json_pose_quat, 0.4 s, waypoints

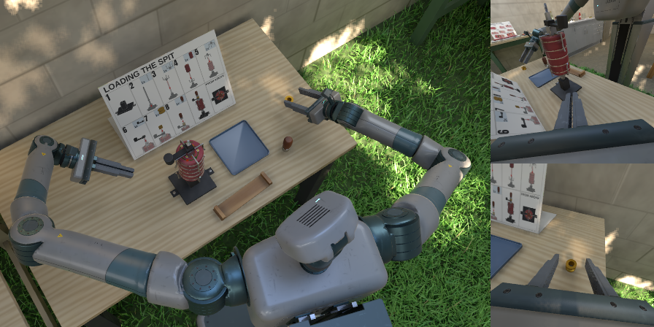R 698 -242 783, 71 40 -58, 49 -87 0, 66. L 524 373 858, -30 -84 -46, -94 34 0, 4. Base. Camera -117 276 2338, 36 -16 -92, -27 -96 6
{"right": {"position": [0.698, -0.242, 0.783], "rotation": [0.117, -0.859, -0.224, -0.445], "gripper": 0.066}, "left": {"position": [0.524, 0.373, 0.858], "rotation": [0.427, 0.489, -0.699, 0.300], "gripper": 0.004}, "base": [0.000, 0.000, 0.000]}

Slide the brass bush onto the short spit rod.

{"right": {"position": [0.718, -0.230, 0.741], "rotation": [0.116, -0.858, -0.223, -0.448]}, "left": {"position": [0.524, 0.373, 0.859], "gripper": 0.007}}
